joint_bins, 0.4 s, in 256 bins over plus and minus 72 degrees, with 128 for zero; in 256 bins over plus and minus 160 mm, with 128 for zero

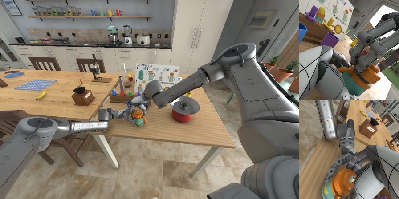R joints 95 57 -111 120 52 -27 54, 607 -82 875, 0 -2 -100, 62 79 -1, 68, tips 12 9 134, 26 92 136, 7 93 136, -11 44 71. L joints 72 28 -112 63 30 52 123, 615 -83 814, -68 -68 -25, -71 71 -1, 54, tips 12 -11 134, 24 -81 135, 6 -82 135, -11 -80 131. Torso joints 646. Base. Head -17 38. Camera 139 -25 1357, 75 -22 -62, -29 -96 0

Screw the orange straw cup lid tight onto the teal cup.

150 118 100 122 162 160 88 166 128 128 128 128 128 128 128 128 128 128 128 128 128 128 128 128 128 128 128 96 127 128 128 128 128 128 128 128 128 128 128 128 129 128 128 128 128 128
